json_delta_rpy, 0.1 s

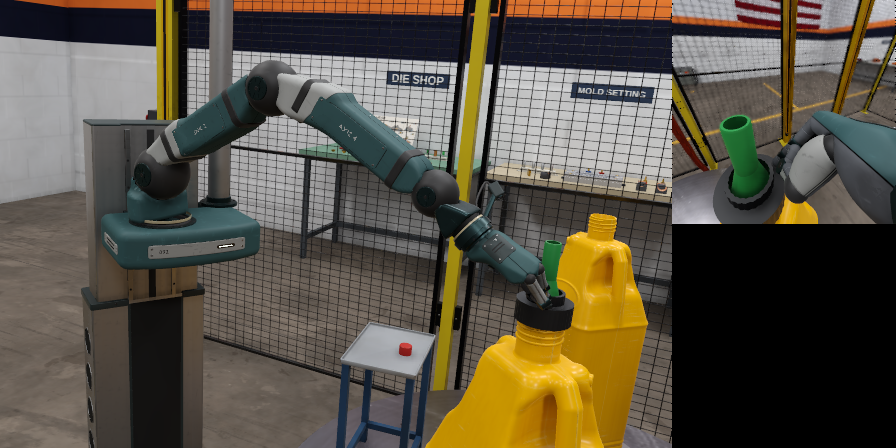R 756 379 1131, 17 63 -76, 97 -25 1, 0, tips 21 44 80, 17 47 124, 6 44 75. Base. Camera 1325 -381 1458, -81 53 -24, 53 85 6

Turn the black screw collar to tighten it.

{"arm": {"position": {"x": -7.9, "y": -2.7, "z": -0.3}}}
